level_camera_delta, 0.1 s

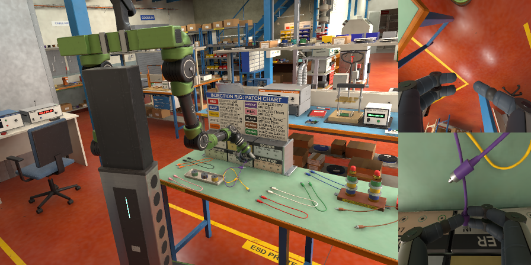R 241 781 1598, 20 96 19, -80 5 60, 4, tips 0 -9 126, 12 12 130, -12 12 131. L -521 727 1712, -4 96 27, -99 -1 -11, 26, tips 0 22 129, 12 -21 131, -12 -21 131. Base. Camera 838, -3 33 94, 100 9 0

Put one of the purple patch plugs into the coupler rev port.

R501446493495504494496t500514491i500487492m500485491 L500500500t500499500i500500500m500500500 B500500500
